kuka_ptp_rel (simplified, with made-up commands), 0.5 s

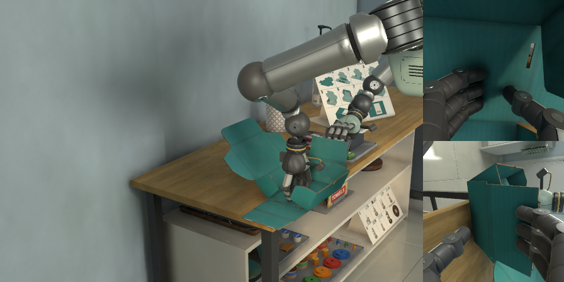R joints 66 62 -117 95 -12 41 34, 405 -179 851, -6 89 -46, -3 46 89, 56, tips 0 -38 145, 23 36 147, 0 36 146, -23 35 147. L joints 67 21 -106 95 -67 -26 71, 427 71 769, 5 0 -100, 1 100 1, 23, tips 0 20 143, 23 -18 144, 0 -20 145, -23 -19 146. Torso joints 806. Base. Camera -365 1400 1473, 61 -73 -32, -77 -63 -4

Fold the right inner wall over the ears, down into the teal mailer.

R: PTP_REL {A1 1.19, A2 -3.26, A3 3.14, A4 8.98, A5 -3.33, A6 -19.30, A7 6.83}
R: GRIP(56.4)
R: SET_ring({ring_x 0.0, ring_y 0.8, ring_z -1.4})
L: GRIP(21.0)
